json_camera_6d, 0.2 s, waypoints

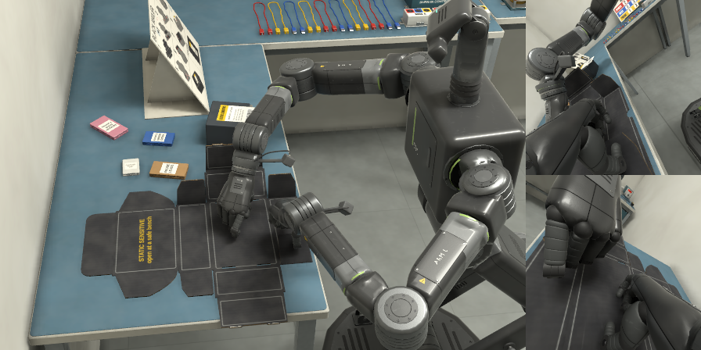R -52 128 1679, -3 77 64, -31 60 -74, 29, tips 16 17 107, 16 77 107, 6 44 74, -10 40 66, -21 40 59. L 69 140 1625, -4 70 72, 22 70 -68, 22, tips 16 -21 106, 17 -74 107, 6 -44 72, -10 -40 64, -21 -39 58. Base. Camera 1175, 1 -77 -64
{"right": {"position": [-0.052, 0.128, 1.679], "rotation": [0.951, 0.218, -0.222, -0.310, 0.602, -0.736], "gripper": 0.029, "thumb": [0.016, 0.017, 0.107], "index": [0.016, 0.077, 0.107], "middle": [0.006, 0.044, 0.074], "ring": [-0.010, 0.040, 0.066], "little": [-0.021, 0.040, 0.059]}, "left": {"position": [0.069, 0.140, 1.625], "rotation": [0.975, -0.133, 0.179, 0.220, 0.704, -0.675], "gripper": 0.022, "thumb": [0.016, -0.021, 0.106], "index": [0.017, -0.074, 0.107], "middle": [0.006, -0.044, 0.072], "ring": [-0.010, -0.040, 0.064], "little": [-0.021, -0.039, 0.058]}, "base": [0.000, 0.000, 0.000]}

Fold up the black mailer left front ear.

{"right": {"position": [-0.052, 0.140, 1.691], "rotation": [0.951, 0.210, -0.225, -0.308, 0.609, -0.731], "gripper": 0.033, "thumb": [0.015, 0.015, 0.107], "index": [0.015, 0.083, 0.110], "middle": [0.006, 0.044, 0.074], "ring": [-0.010, 0.040, 0.066], "little": [-0.021, 0.040, 0.059]}, "left": {"position": [0.068, 0.147, 1.637], "rotation": [0.975, -0.131, 0.180, 0.218, 0.738, -0.639], "gripper": 0.019, "thumb": [0.016, -0.024, 0.106], "index": [0.016, -0.072, 0.106], "middle": [0.006, -0.044, 0.070], "ring": [-0.010, -0.041, 0.062], "little": [-0.021, -0.039, 0.057]}, "base": [0.000, 0.000, 0.000]}
